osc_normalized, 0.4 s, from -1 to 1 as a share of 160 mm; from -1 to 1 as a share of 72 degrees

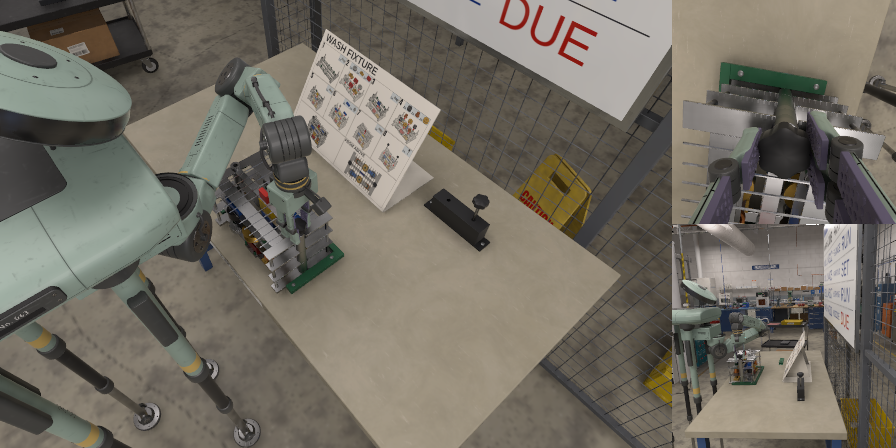R 425 -145 183, 0 0 -100, -99 -17 0, 34. Base. Camera 133 -619 958, 37 45 -81, 77 -64 0

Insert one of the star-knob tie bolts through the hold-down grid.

[0.000, 0.000, 0.000, 0.000, 0.000, 0.000, 0.20, 0.000, 0.000, 0.000]
